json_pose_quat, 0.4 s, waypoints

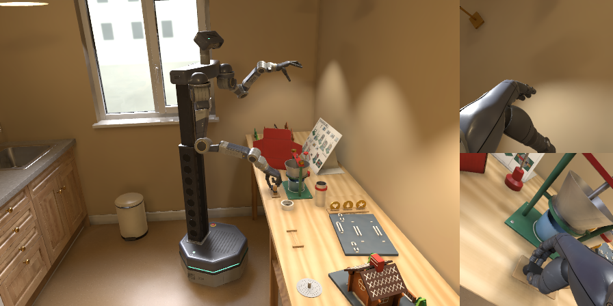R 516 -210 36, 0 0 -100, 91 42 0, 16, tips 15 30 124, 23 61 126, 6 61 125, -10 40 61, -21 40 55. L 520 420 598, 73 22 -64, -62 -19 -76, 96, tips 15 12 123, 21 -106 124, 4 -106 125, -13 -107 122, -28 -104 102. Base. Camera 907 -1926 942, -33 87 -37, 94 34 -4
{"right": {"position": [0.516, -0.210, 0.036], "rotation": [0.001, 0.540, 0.841, -0.001], "gripper": 0.016, "thumb": [0.015, 0.030, 0.124], "index": [0.023, 0.061, 0.126], "middle": [0.006, 0.061, 0.125], "ring": [-0.010, 0.040, 0.061], "little": [-0.021, 0.040, 0.055]}, "left": {"position": [0.520, 0.420, 0.598], "rotation": [0.340, -0.728, 0.540, -0.250], "gripper": 0.096, "thumb": [0.015, 0.012, 0.123], "index": [0.021, -0.106, 0.124], "middle": [0.004, -0.106, 0.125], "ring": [-0.013, -0.107, 0.122], "little": [-0.028, -0.104, 0.102]}, "base": [0.000, 0.000, 0.000]}

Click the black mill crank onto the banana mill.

{"right": {"position": [0.516, -0.210, 0.061], "rotation": [-0.001, 0.541, 0.841, 0.001], "gripper": 0.002, "thumb": [0.018, 0.058, 0.114], "index": [0.021, 0.047, 0.120], "middle": [0.005, 0.048, 0.119], "ring": [-0.010, 0.041, 0.057], "little": [-0.021, 0.040, 0.052]}, "left": {"rotation": [0.340, -0.728, 0.541, -0.249]}}
